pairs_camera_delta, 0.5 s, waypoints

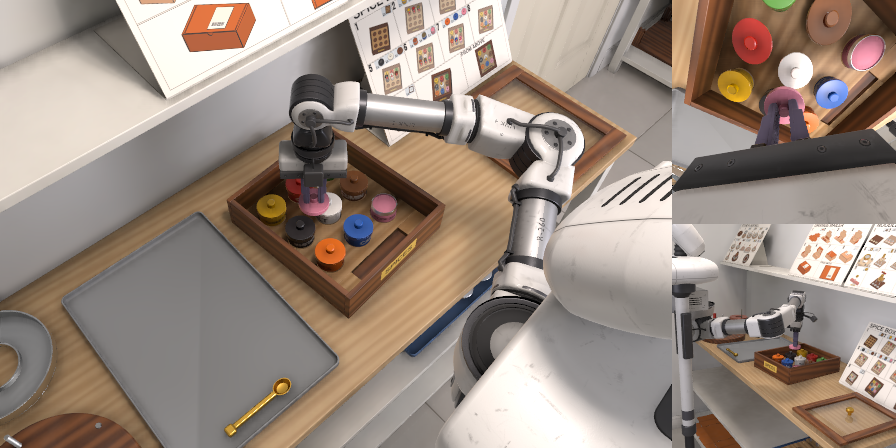R -40 -52 1077, -2 58 81, 100 -2 4, 15. Base. Camera 967, 1 -58 -82

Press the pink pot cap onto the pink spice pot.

position x=+110 y=-21 z=+22 rotation rx=+0.2 ry=+0.0 rz=-0.2 grip=-15 | base forward=+0 left=+0 turn_left=+0.0
